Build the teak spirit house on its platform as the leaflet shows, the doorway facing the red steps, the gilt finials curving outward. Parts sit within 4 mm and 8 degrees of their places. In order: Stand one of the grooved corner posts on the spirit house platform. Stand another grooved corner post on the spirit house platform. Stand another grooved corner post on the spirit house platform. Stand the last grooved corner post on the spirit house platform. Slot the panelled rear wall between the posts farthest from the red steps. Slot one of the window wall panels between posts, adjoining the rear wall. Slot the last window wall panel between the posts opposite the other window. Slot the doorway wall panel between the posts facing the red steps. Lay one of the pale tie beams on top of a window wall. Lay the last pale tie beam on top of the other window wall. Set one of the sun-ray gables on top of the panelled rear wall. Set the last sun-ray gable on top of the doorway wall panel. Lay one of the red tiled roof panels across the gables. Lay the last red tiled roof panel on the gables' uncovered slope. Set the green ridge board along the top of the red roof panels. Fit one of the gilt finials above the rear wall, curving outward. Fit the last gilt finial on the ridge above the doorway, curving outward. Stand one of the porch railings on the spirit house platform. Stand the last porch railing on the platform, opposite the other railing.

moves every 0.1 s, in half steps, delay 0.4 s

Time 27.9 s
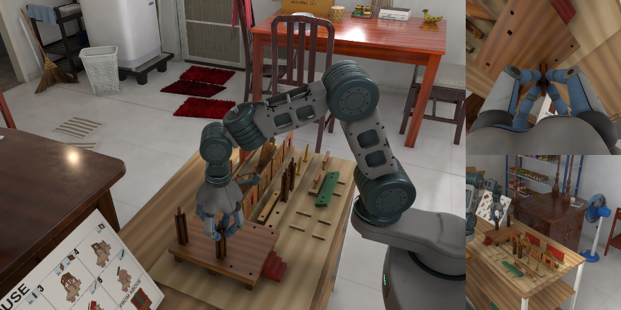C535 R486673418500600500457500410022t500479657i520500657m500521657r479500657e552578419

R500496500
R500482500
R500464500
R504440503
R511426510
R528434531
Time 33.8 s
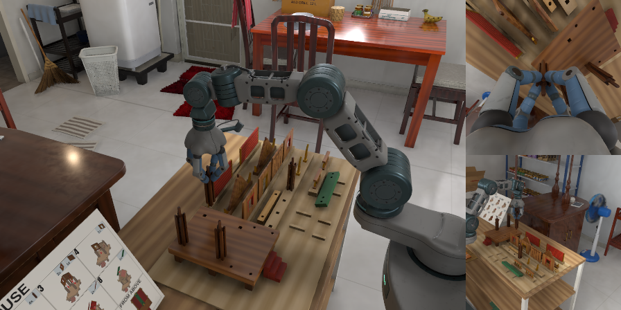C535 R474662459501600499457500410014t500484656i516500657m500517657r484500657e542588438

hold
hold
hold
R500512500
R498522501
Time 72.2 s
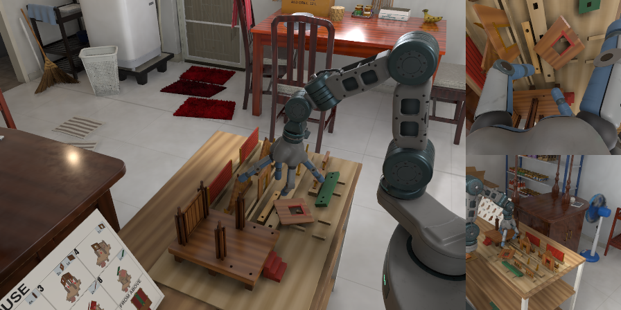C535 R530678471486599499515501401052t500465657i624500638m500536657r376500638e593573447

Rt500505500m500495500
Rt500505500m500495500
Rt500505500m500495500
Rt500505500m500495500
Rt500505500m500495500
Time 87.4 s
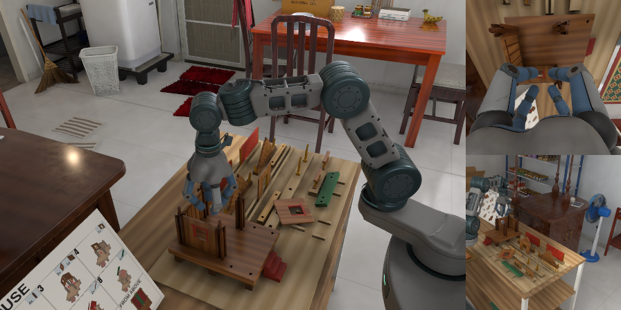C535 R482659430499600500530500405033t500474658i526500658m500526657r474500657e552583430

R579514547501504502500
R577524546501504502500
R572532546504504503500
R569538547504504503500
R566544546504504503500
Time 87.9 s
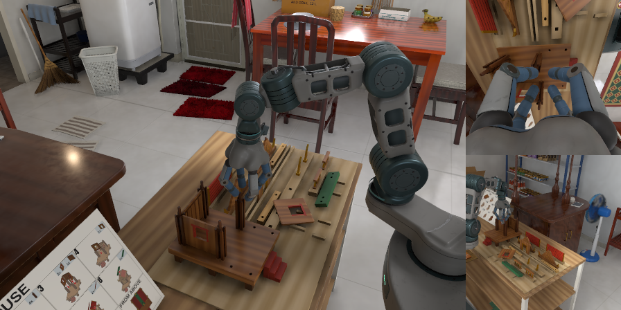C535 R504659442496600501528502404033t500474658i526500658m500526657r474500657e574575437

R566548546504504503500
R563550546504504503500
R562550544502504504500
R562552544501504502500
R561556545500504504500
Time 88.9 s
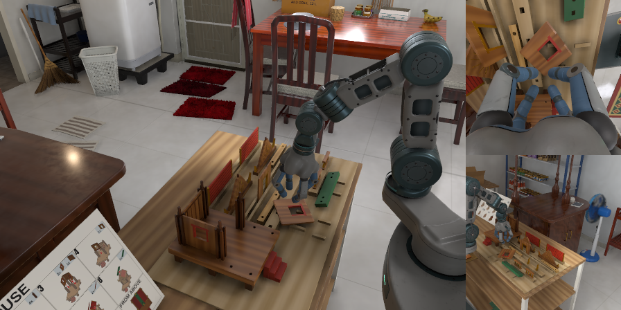C535 R540684467489599505520507402033t500474658i526500658m500526657r474500657e599573445

R509522509
R504506503
hold
hold
Ri501500500r500500501
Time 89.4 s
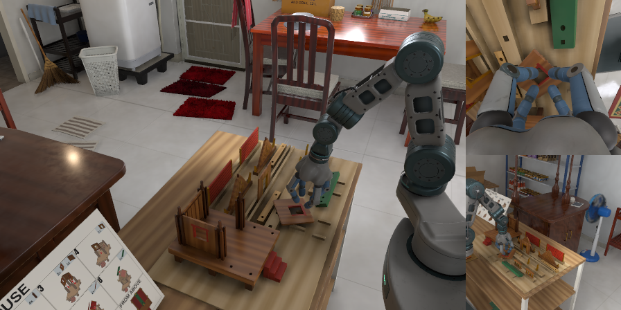C535 R550697475486599503518506402033t500474658i526500658m500526657r474500657e600575453

Rt500491503i515500504m500510504r486500505
Rt500469506i548500505m500531507r455500506
Rt500447503i577500493m500551504r426500495
Rt500446497i580500479m500555497r426500484
Rt500462494i556500476m500542494r449500481
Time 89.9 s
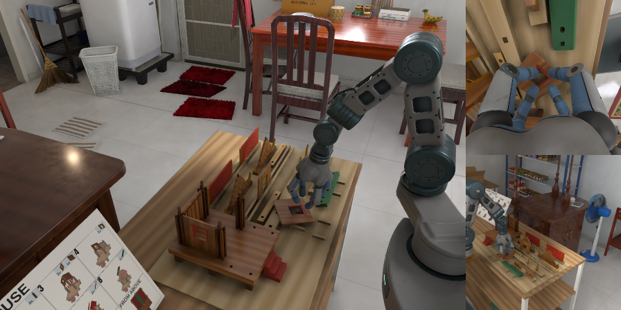C535 R551697475486599503518506402034t500473658i526500658m500526657r473500658e599575454

Rt500482495r474500486
Ri513500490m500510497r486500490
Ri505500496r489500492
Rt500505500i503500497m500495499r491500493
Rt500512500i501500499m500489500
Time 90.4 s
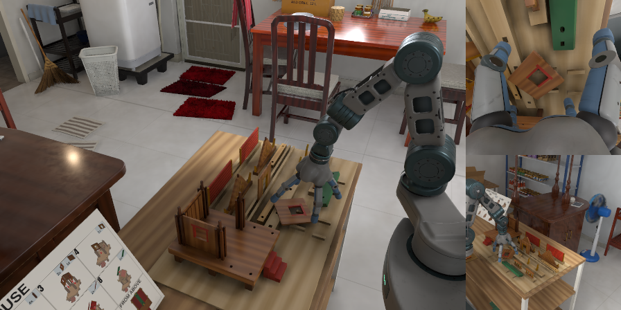C535 R551697475486599503518506402159t500410659i616500645m500587660r391500649e599575454

Rm500489500
Rt500510499m500489499
Rt500510499m500490499
Rt500511500m500490500
Rt500502500m500497500
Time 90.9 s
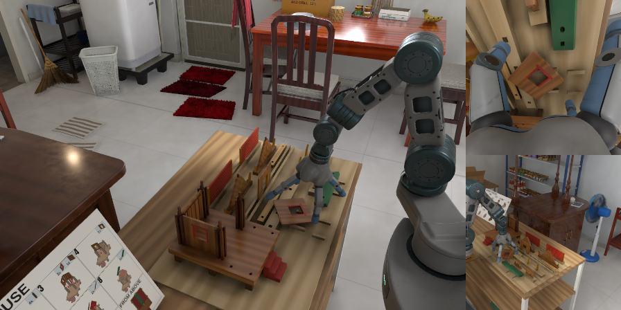C535 R551697475486599503518506402151t500415658i624500638m500586658r377500639e599575454

Rt500508501i496500503m500488501r502500502
Rt500502500i500500501m500498500r500500499
Rt500509500i497500503m500489500r502500501
Rt500499499i502500498m500501499r499500499
hold
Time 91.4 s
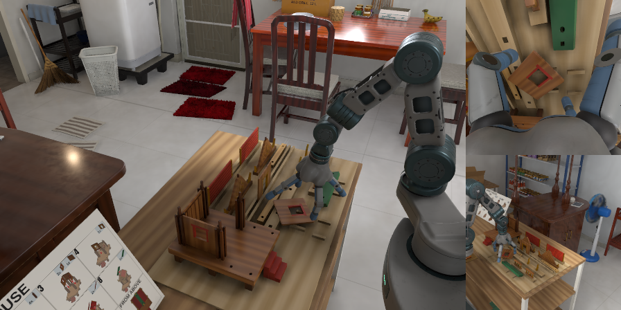C535 R551697475486599503518506402127t500427658i624500638m500573658r376500638e599575454

Rt500497500i502500498
Rm500502500
hold
R500502500
R498510501
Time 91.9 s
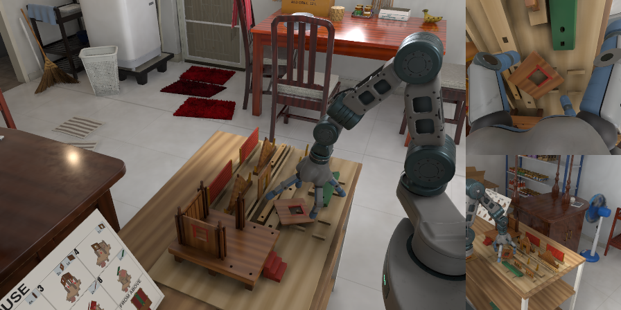C535 R551697475486599503518506402118t500431657i623500638m500568657r376500638e599575454

R498520501498502501500
R500524500
R501526502
R500526500
R500528500
R500526500
R500522500
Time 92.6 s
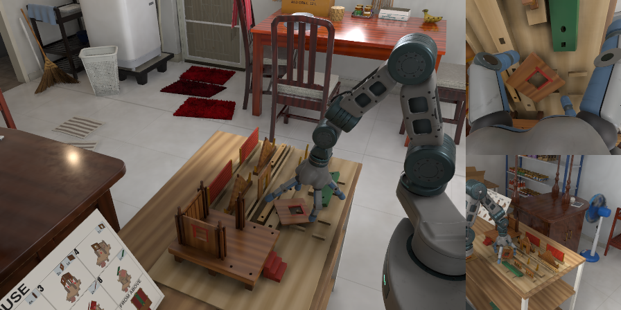C535 R550701475486599503517505402120t500431658i624500638m500569657r376500638e596577455

R500512500
hold
hold
hold
hold
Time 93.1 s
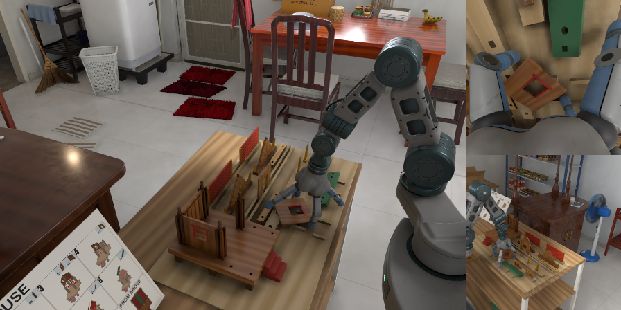C535 R550708475485599502517505402120t500431658i624500638m500569657r376500638e590580458

Rt500505500m500495500
hold
Rt500505500m500495500
Rt500505500m500495500
Rt500505500m500495500
Rt500505500m500495500
Rt500501500m500498500
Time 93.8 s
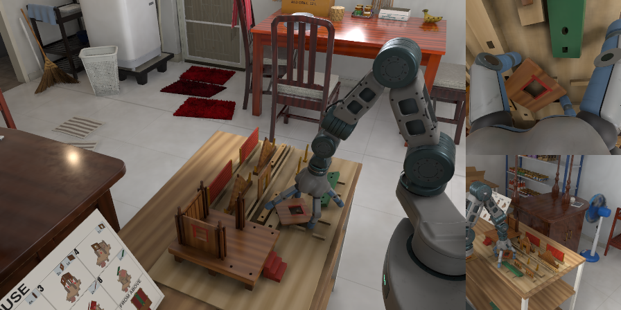C535 R550708475485599503517505402111t500435658i624500638m500565657r376500638e590580459

Rt500504500i496500504m500493500r504500503
Ri493500506r507500506
Rm500492500
Rt500504500i493500505r507500505
Ri493500505r507500505
Ri493500505r507500505
hold
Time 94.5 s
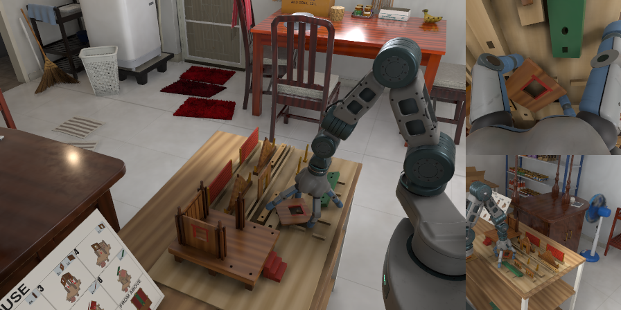C535 R550708475485599503517505402104t500439658i620500642m500562657r380500642e590580459

Ri494500504r505500504
hold
hold
hold
Rr500500499
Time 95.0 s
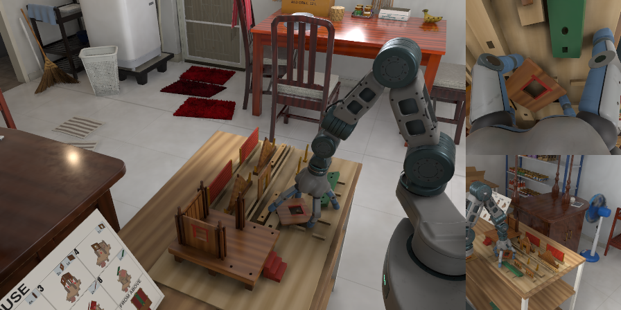C535 R550708475485599503517505402104t500439658i611500648m500562658r389500648e590580459

hold
hold
Rr501500501
hold
R500494500
R500482500
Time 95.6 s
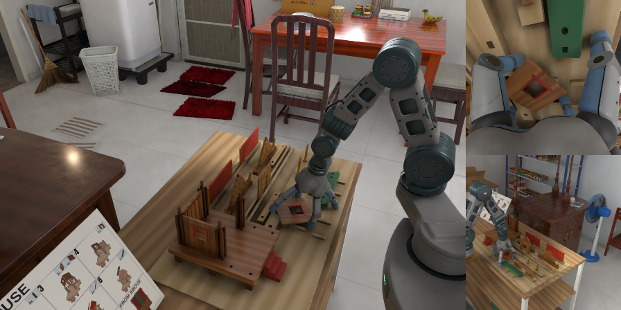C535 R550708475486599503517505402104t500439658i608500650m500562658r392500650e590580458

R497472499
R495466498499500498500
R493466499500500496500
R488468499500500496500
R486468498497500495500
R483470497497500495500
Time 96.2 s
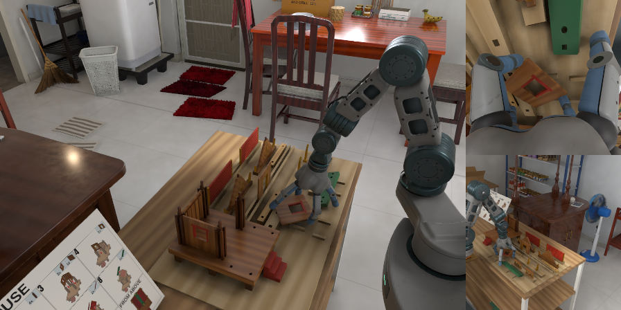C535 R550704475485599503517505402104t500439658i607500650m500562658r393500651e593578457

R479472497499500494500
R478474495499500494500
R476474496499500494500
R474476497497498495500
R471480496497500495500
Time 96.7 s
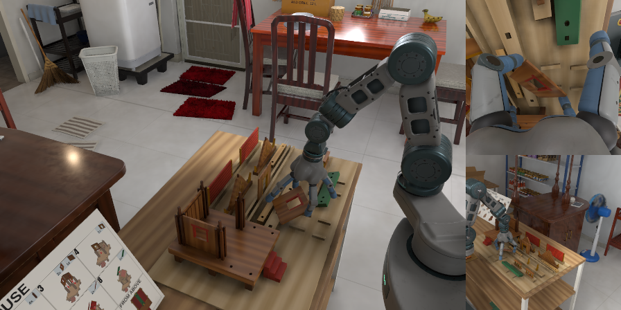C535 R547695474490599502517503402104t500439658i607500651m500562658r393500651e596576454

R471482494499500494500
R471484494499500494500
R469486495
R469488495500500496500
R466490494
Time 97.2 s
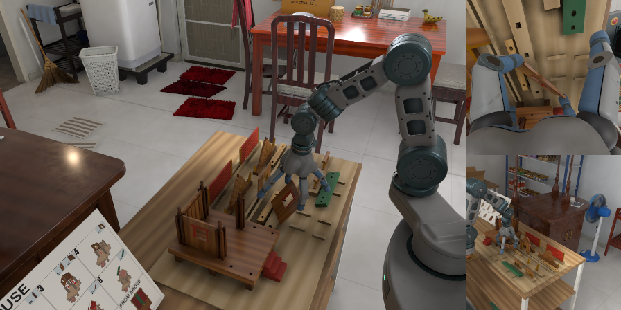C535 R540689473496600500518501402104t500439658i607500651m500562658r393500651e593575452

R466494494
R469496495
R478498495
R489498496500500500500
hold
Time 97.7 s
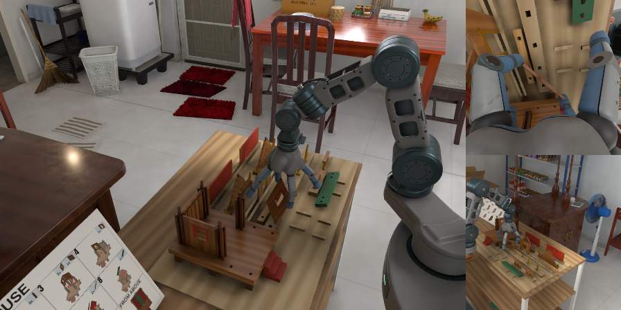C535 R531685471499600500518500402104t500439658i607500651m500562658r393500651e586576452

hold
hold
hold
Rt500506500m500490500r499500499
Rt500511499m500483499r501500500
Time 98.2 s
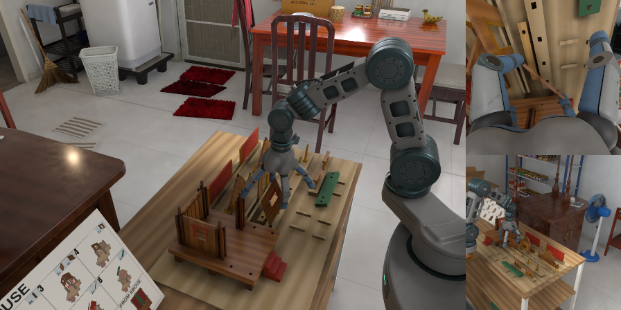C535 R528685471500600500518500402104t500439658i607500651m500562658r393500651e583577451

Rt500516498i496500502m500475497r503500501
Rt500516498i494500503r506500503
Rt500516498i493500504m500474496r506500504
Ri494500503r505500503
R498498501r504500502
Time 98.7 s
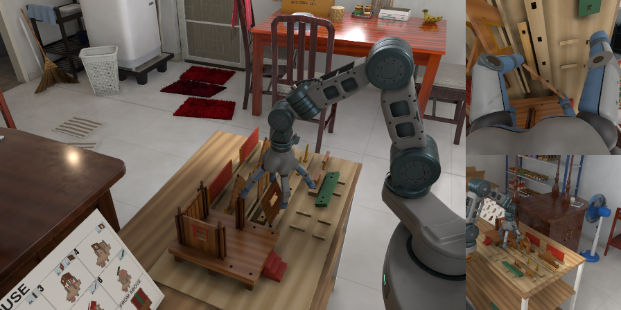C535 R528685471500600500518500402103t500440657i607500651m500561658r393500651e583577451

R499488503500510500500
R501474506500522500500i498500501r502500501
R502462510500536500500e521496501
R502458514500546500500
R504458518501552502500
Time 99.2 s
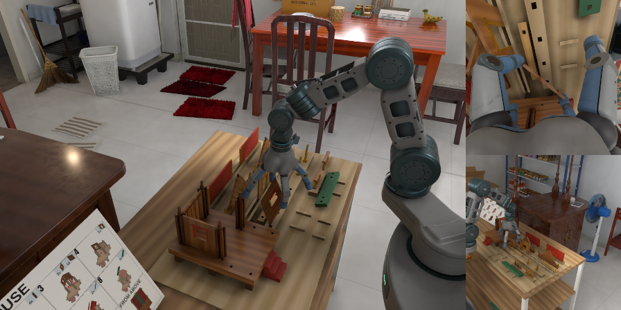C535 R527685471500600500517500401102t500440657i599500655m500561658r401500655e583577451

R504460518501554502500
R502462519501554502500
R504462522502552504500
R505464524502552504500
R506466526500552504500
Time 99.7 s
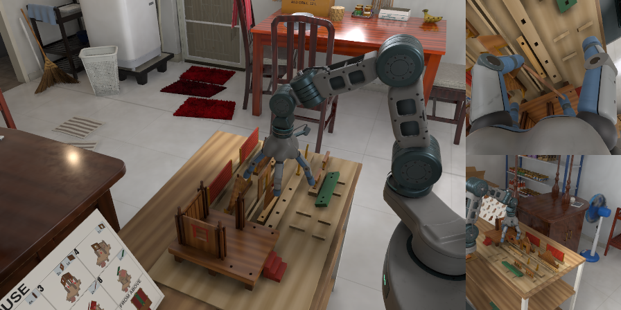C535 R528674474499600501478501403102t500440657i598500655m500561658r402500656e588576451

R505470529500552504500
R504472531503552505500
R505474535503552505500
R506476537501552506500
R508480540501550506500
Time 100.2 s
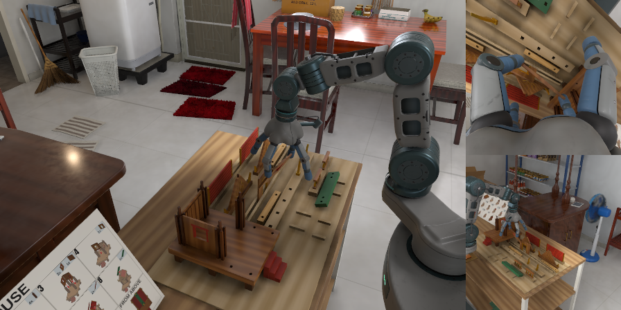C535 R529665481496600503434499425102t500440657i598500655m500561658r402500656e592574450

R507482543502550508500
R508486545502550508500
R509488547502550510500
R507490548502550510500
R508494549502550510500
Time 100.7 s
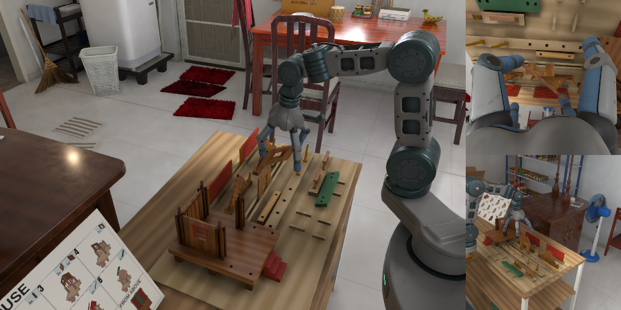C535 R531658491493599507406496465102t500440657i598500655m500561658r402500656e595573450

R509498549502550510500
R509500549502548510500
R508502549501548513500
R508506549501550513500
R509510549501550513500e500506520
